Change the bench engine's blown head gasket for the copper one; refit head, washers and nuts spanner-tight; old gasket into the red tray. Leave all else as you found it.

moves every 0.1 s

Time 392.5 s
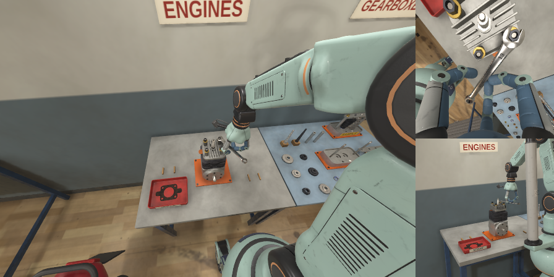C550 R528625338494600497578506562017t500477639i507512636m494512636e548514270 E492550

R499499501505499493500
hold
R498499499502499498500
hold
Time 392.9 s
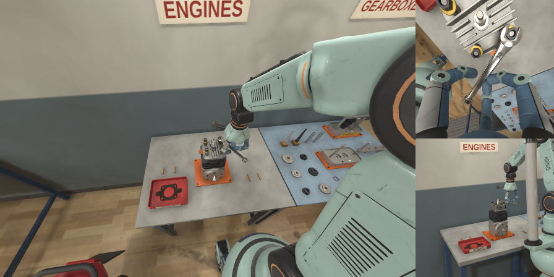C550 R529625339501600502578498563014t500477639i507509635m494509635e548514269 E492550

hold
Rt500514494i497493498m503494498
Rt500515493i497493497
Rt500513494m503494497
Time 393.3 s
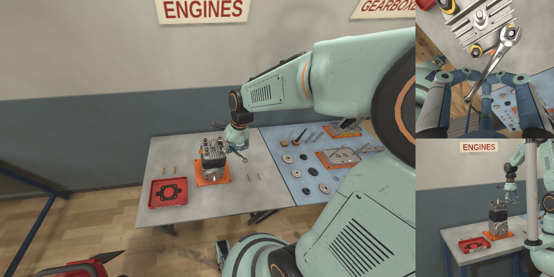C550 R529625339501600502578498563008t500484637i507508636m494508636e548514268 E492550

Rt500505496i496493495m504493495
Rt500507495i493491493m507491493
Rt500507494i493490492m507491492
Ri492490492m508490492
R499500500500498500500t500508493i491490491m509490491
R501500502500496500500
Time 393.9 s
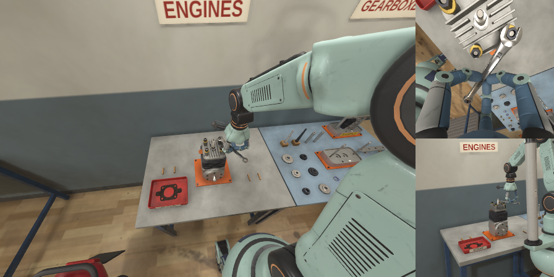C550 R529626339501600502577498564008t500485635i506508636m494508635e548514269 E492550

R503499501500496500500t500507495i493491493m507491493
R504498500500497500500
R505498498
R505498497
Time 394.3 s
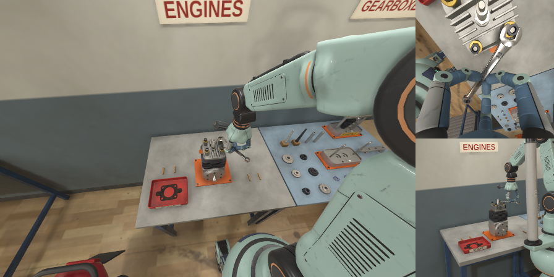C550 R531625339501600502575498567007t500485635i506508635m494507635e548514268 E492550

R505497496
R506496496
R505494497
R504492498
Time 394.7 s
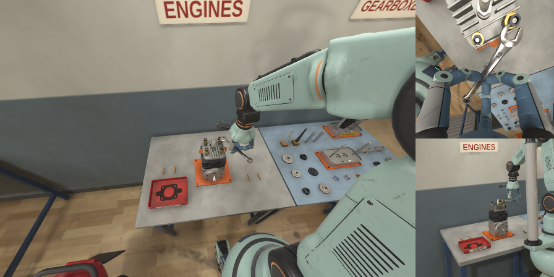C550 R533623338501600502574498567007t500485635i506508635m493507635e549513266 E492550

R503490498
R502488498
R499484497
R495480495
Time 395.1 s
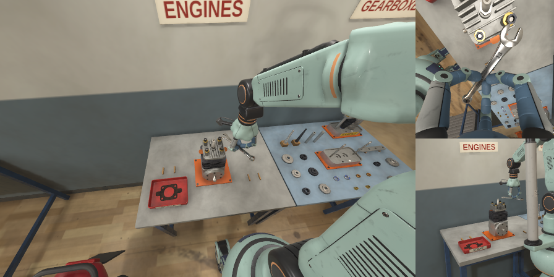C550 R534618337501600502574498567007t500485635i506508635m493507635e550512262 E492550

R486478487500501500500
R477479479500502501500
R471485473499502501500
R470493472499502501500
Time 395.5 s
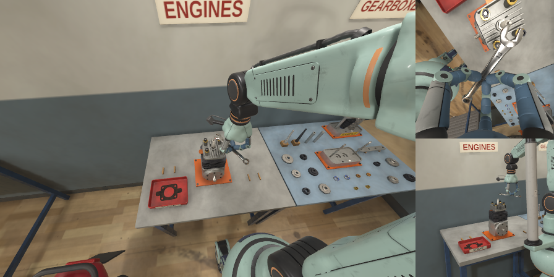C550 R523609327501600502576498565007t500485635i506508635m493507635e552511254 E492550

R475506476499502501500
R482518483499502501500
R490524491499502501500
R496524497499502501500
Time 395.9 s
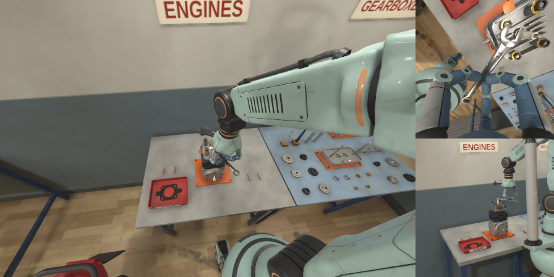C550 R517617320500600501578499562007t500485635i506508635m493507635e552511253 E492550

R500520500498501503500
R501514501498500505500
R501508500499500504500
hold
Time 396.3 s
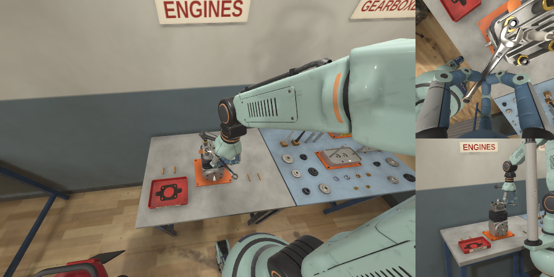C550 R517622321495600498578505562007t500485635i506508635m493507635e551511256 E492550

hold
hold
R502502499499500499500
R504505499499500498500
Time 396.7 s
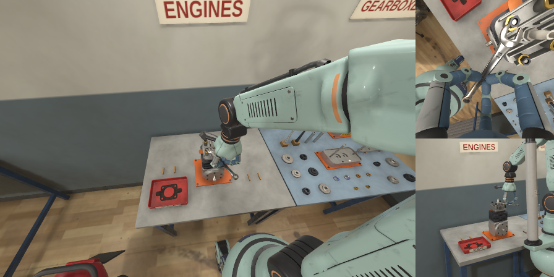C550 R517623320496600498578505562007t500485635i506508635m493507635e551511257 E492550

R504507499
R502507499
R499505500
R497502502
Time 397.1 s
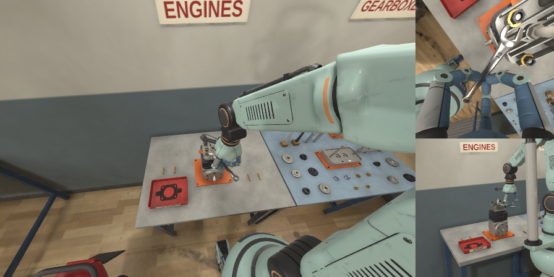C550 R518625320497600498578504562007t500485635i506508635m493507635e550512258 E492550

hold
hold
hold
R499500500500499500500
R498500501
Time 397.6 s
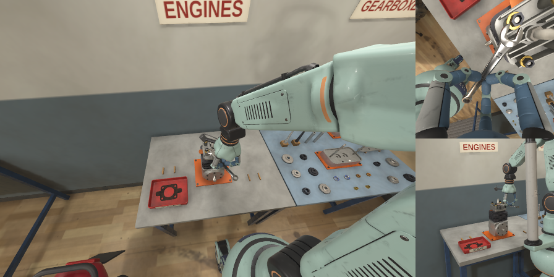C550 R517625321497600498578504562007t500485635i506508635m493507635e550512259 E492550

R498500502
R498500502
R498500501
R497500502
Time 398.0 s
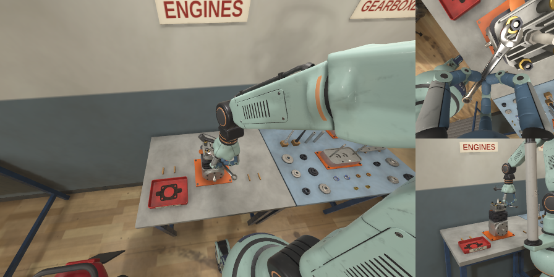C550 R517626321497600498578504563007t500485635i506508635m493507635e549512260 E492550

R497500502
R497500503
R496499503
R496499502
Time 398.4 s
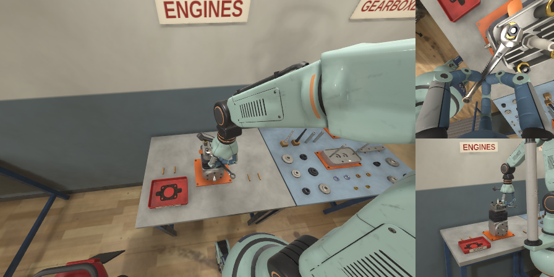C550 R515625322497600498578504563007t500485635i506508635m493507635e548512261 E492550

R498500501
hold
hold
hold
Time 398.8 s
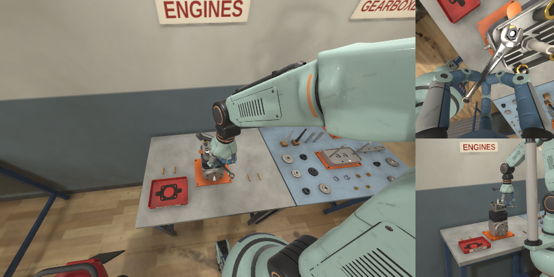C550 R514626323497600498578504563007t500485635i506508635m493507635e548512261 E492550

R497500498500505500500
R494500496501510499500
R493500495501512499500
R492499495501512499500
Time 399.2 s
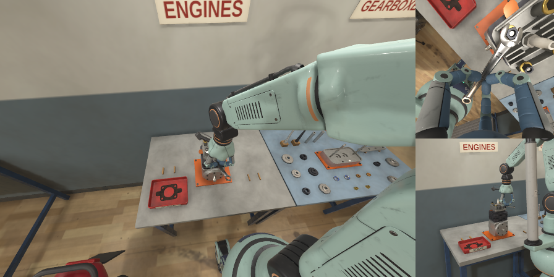C550 R512626321498600499586502551007t500485635i506508635m493507635e548512261 E492550

R490499494500514500500
R489500494499516502500
R488500495499517502500
R488500496499517502500
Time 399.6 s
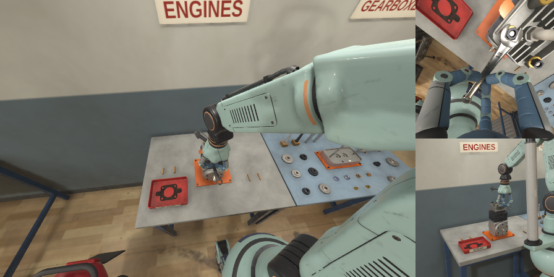C550 R508626319497600499596504529007t500485635i506508635m493507635e548512260 E492550

R487500496499517502500
R486500497499518502500
R486500498500518502500
R486500499500517502500
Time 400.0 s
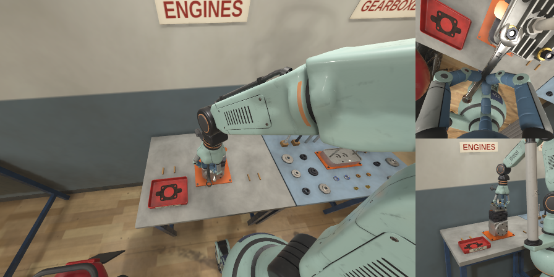C550 R503626318494600500600506503007t500485635i506508635m493507635e547512261 E492550

R486499500500517502500
R486499501500516502500
R490500501500510502500
R495500501500504501500
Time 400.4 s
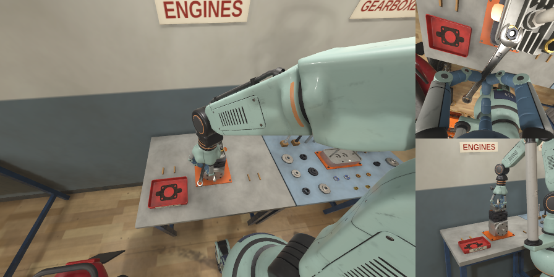C550 R499626318492600500598508484007t500485636i506508635m494507635e546512262 E492550

hold
hold
Rt500496501
Rt500497500i496495496m504495496
Rt500497500
